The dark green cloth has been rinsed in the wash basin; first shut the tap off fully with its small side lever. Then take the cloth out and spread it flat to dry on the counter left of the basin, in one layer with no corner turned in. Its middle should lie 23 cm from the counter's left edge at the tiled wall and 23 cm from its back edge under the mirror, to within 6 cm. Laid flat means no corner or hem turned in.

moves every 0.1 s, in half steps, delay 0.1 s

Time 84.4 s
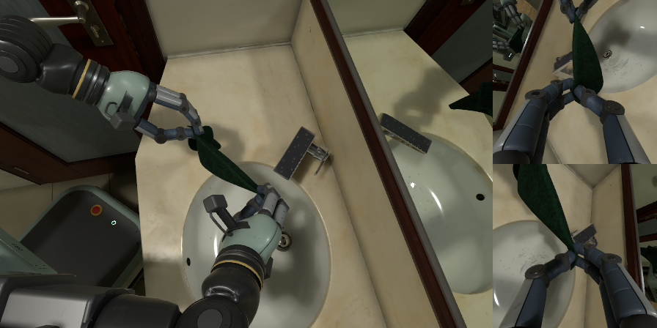C569 R513609275527567569573439530000t500495646i512504647m488504647e472573235 L482606306578562490443564449000t500507647i512491649m488494648e409573307

hold
hold
hold
hold
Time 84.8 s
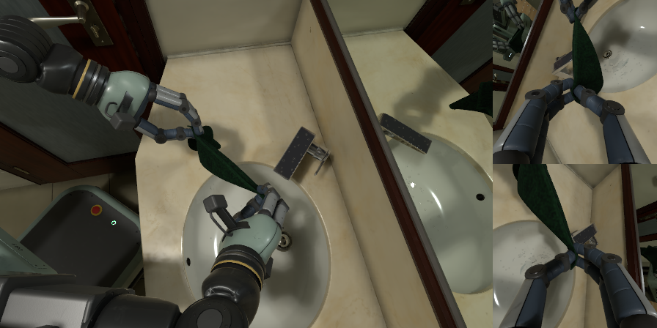C569 R513609275527567569573439530000t500495646i512504647m488504647e472573235 L481606306578562490443564449000t500507647i512491649m488494648e409573307

hold
hold
hold
hold
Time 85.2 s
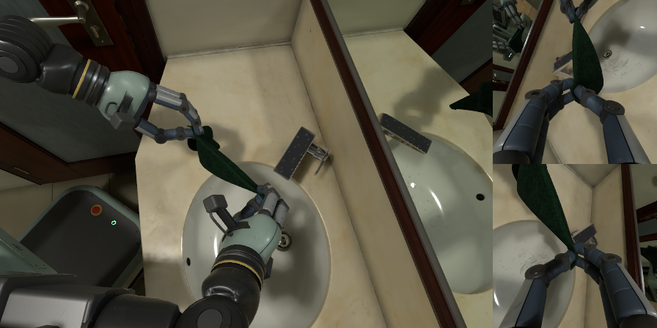C569 R513609275527567569573439530000t500495646i512504647m488504647e472573235 L481606305578562490443564449000t500507647i512491649m488494648e409573307

hold
hold
hold
hold
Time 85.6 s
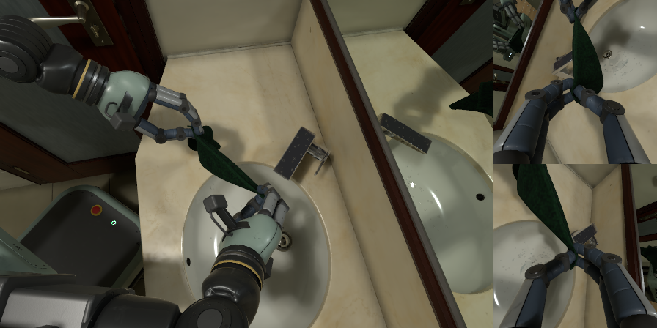C569 R513609275527567569573439530000t500495646i512504647m488504647e472573235 L481606305578562490443564449000t500507647i512491649m488494648e409573307

hold
hold
hold
hold
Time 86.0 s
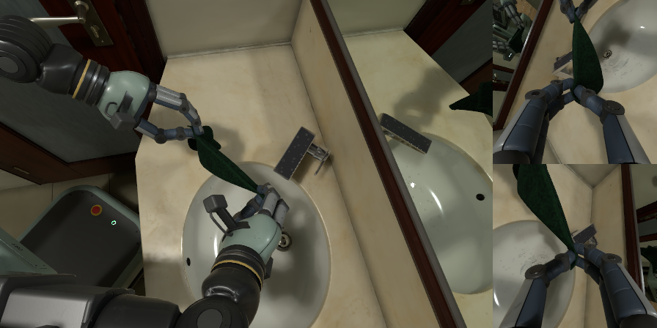C569 R513609275527567569573439530000t500495646i512504647m488504647e472573235 L481606305578562490443564449000t500507647i512491649m488494648e409573307

hold
hold
R500496500498496498500 L497506497496502501500
R498496498499490496500 L495518493491502502500t500488494i500511495m500509496
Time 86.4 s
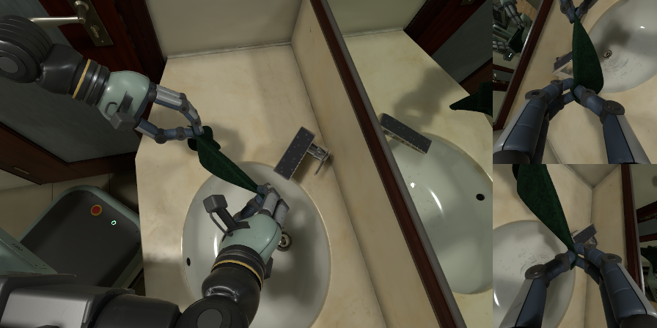C569 R513609275527567569573439531000t500495646i512504647m488504647e472573235 L481606305578562490443564449000t500507647i512491649m488494648e409573307

R499496496496478489500 L495536485483504504500t500479489i500518491m500516492
R497498493495468485500 L495552476474506507500t500471482i500525487m500523488
R499498494494462480500 L496564471468508507500t500470481i500526486m500524487
R497498493493460478500 L501568466466508507500
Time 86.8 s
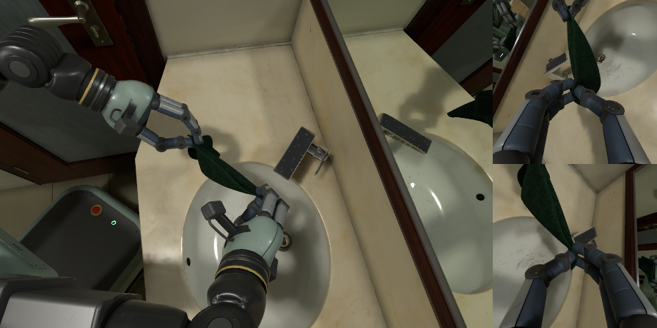C569 R513609274522567571565436540000t500495646i512504647m488504647e474573234 L481612302576562482440558445000t500506647i512492648m488494647e410577308

R497496493493458478500 L506566462464508506500
R497496493493458478500 L509564461464508506500
R497496493493458478500 L513562460463508508500
R497496493493458478500 L515560460465508509500
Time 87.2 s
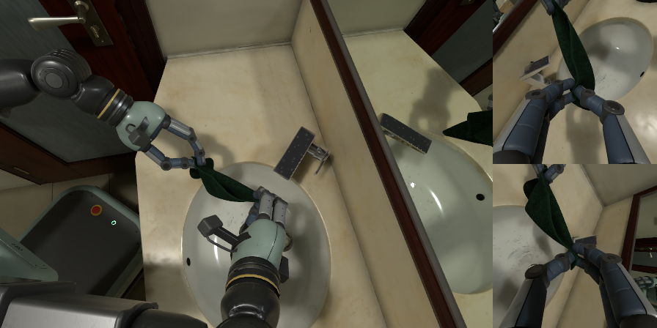C569 R513609273514568572546431555000t500495646i512504647m488504647e479572232 L482623296573560467435544437000t500506647i512492648m488495647e413586310

R497496493493458478500 L519558459465510509500
R497496493493458478500 L521556460466510507500
R497496493494458478500 L525554458464510506500
R499496494494458478500 L529552459464508506500
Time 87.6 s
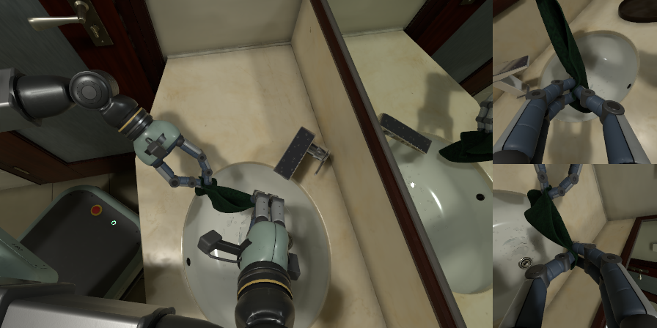C569 R512609272506569572524429566000t500495646i512504647m488504647e483571231 L485633289568556453430528434000t500506647i512493648m488495647e418596312

R497496493493456478500 L533550460464508506500
R497496493493456478500 L537548461466508507500
R497496493493458478500 L539544461466508507500
R497494495494462480500 L541540464468508507500
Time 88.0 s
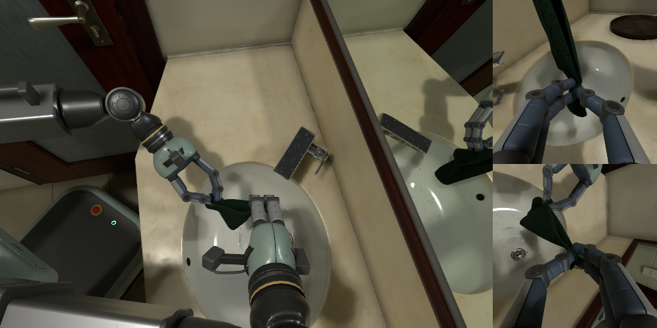C569 R512609271497572570499430572000t500495646i512504647m488504647e488570231 L490641282564548440427513433000t500506647i512493648m488495647e426607313

R497494495495470485500 L533530470474506507500
R498496498496478489500 L525520481481504504500i500524487m500522488
L511510488t500478487i500518491m500516492
L501502494t500492495i500507496m500505497
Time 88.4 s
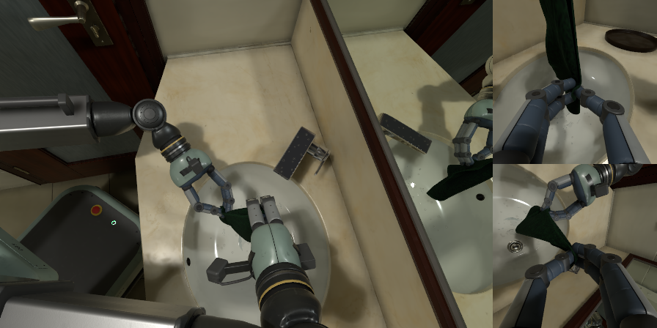C569 R512608270492574567481433572000t500495646i512504647m488504647e491568231 L496646277560541431424501435000t500506647i512493648m488495647e434615314

L495500495t500508498i500493498m500491499
L493498496t500504499i500498499m500495500
L493498496t500513499i500489499m500486500
L493498496t500508500i500492500m500492500
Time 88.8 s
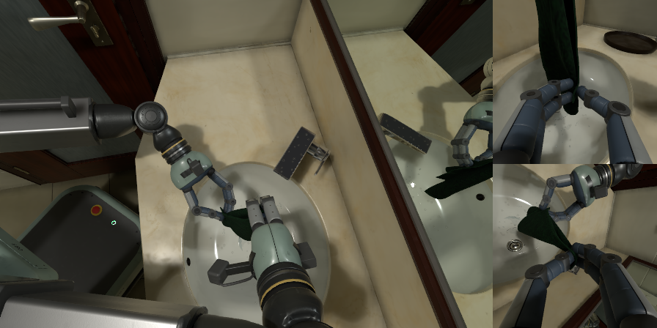C569 R512608270492574567480433572000t500495646i512504647m488504647e492568231 L495646276560541431424500435004t500511645i512489647m488490646e435617313

L493498496t500508500i500492500m500492500
L493498496
hold
hold
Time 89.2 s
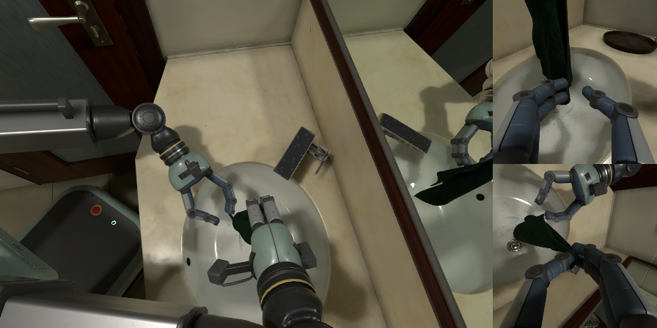C569 R512608270492574567480433572000t500495646i512504647m488504647e492568231 L494646275560541431424500435022t500520645i512481647m488482647e434617313

hold
hold
hold
hold
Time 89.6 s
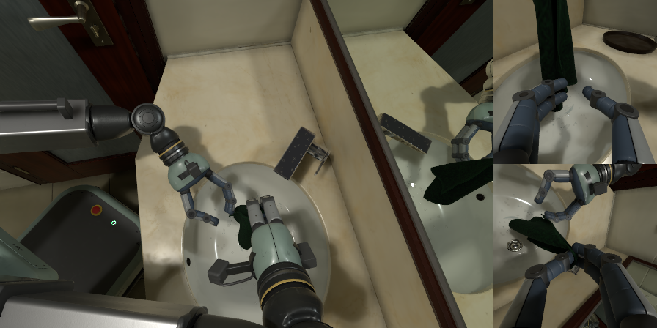C569 R512608270492574567480433572000t500495646i512504647m488504647e492568231 L494646275560541431424500435022t500520645i512481647m488481647e434617313

R498496502
hold
hold
hold
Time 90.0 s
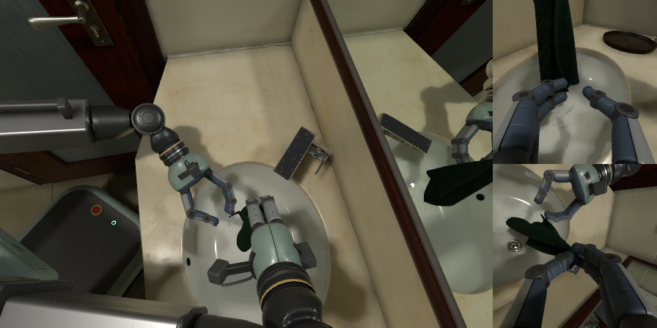C569 R512608270492574567480433572000t500495646i512504647m488504647e492568231 L494646275560541431424500435022t500520645i512480647m488481647e434617313

hold
hold
hold
hold
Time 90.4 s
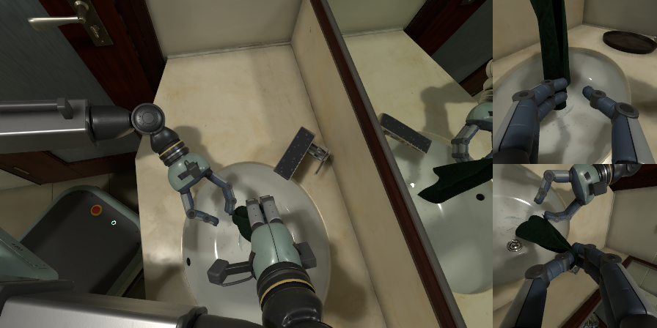C569 R512608270492574567480433572000t500495646i512504647m488504647e492568231 L494646275560541431424500435022t500520645i512481647m488481647e434617313

hold
hold
hold
hold
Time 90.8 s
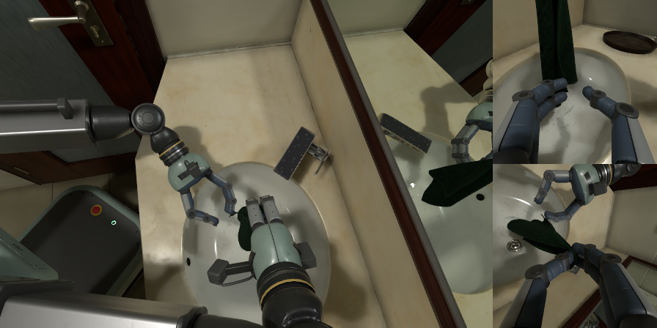C569 R512608270492574567480433572000t500495646i512504647m488504647e492568231 L494646275560541431424500435022t500520645i512480647m488481647e434617313

hold
hold
hold
hold
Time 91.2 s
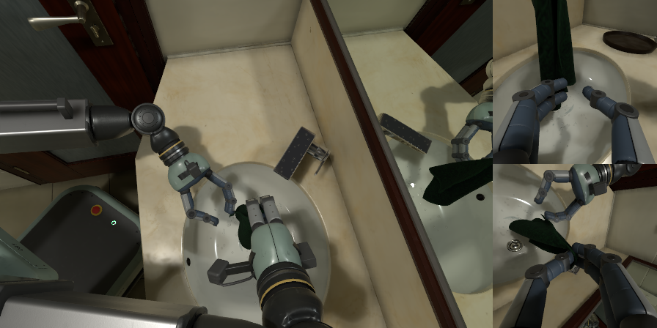C569 R512608270492574567480433572000t500495646i512504647m488504647e492568231 L494646275560541431424500435022t500520645i512480647m488481647e434617313

hold
hold
hold
hold
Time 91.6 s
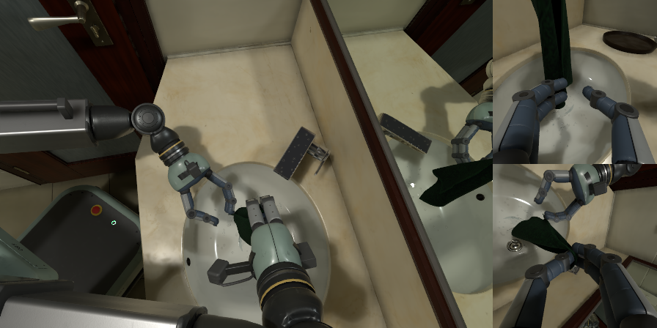C569 R512608270492574567480433572000t500495646i512504647m488504647e492568231 L494646275560541431424500435022t500520645i512480647m488481647e434617313

hold
hold
hold
hold
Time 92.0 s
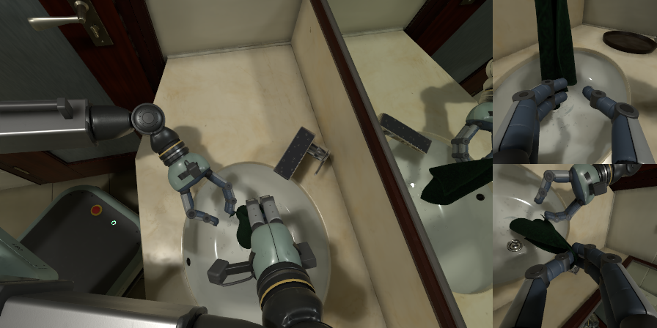C569 R512608270492574567480433572000t500495646i512504647m488504647e492568231 L494646275560541431424500435022t500520645i512480647m488481647e434617313

hold
hold
hold
hold
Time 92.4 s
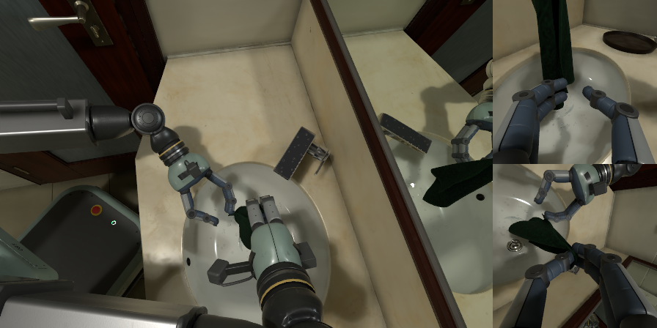C569 R512608270492574567480433572000t500495646i512504647m488504647e492568231 L494646275560541431424500435022t500520645i512480647m488481647e434617313

hold
hold
hold
hold
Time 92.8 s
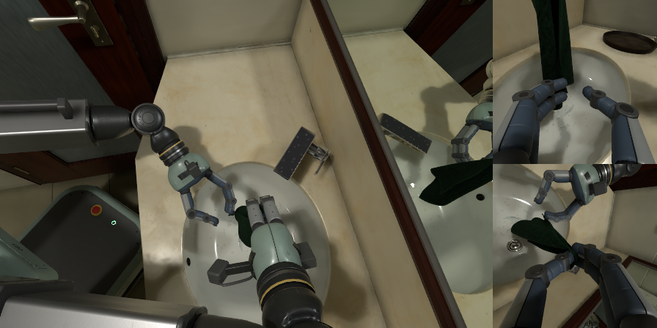C569 R512608270492574567480433572000t500495646i512504647m488504647e492568231 L494646275560541431424500435022t500520645i512480647m488481647e434617313

hold
hold
hold
hold
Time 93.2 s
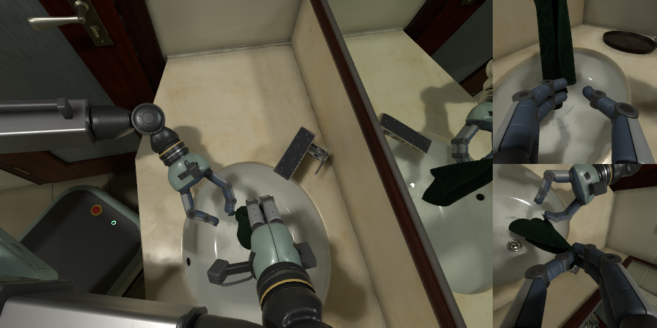C569 R512608270492574567480433572000t500495646i512504647m488504647e492568231 L494646275560541431424500435022t500520645i512480647m488481647e434617313

hold
hold
hold
hold
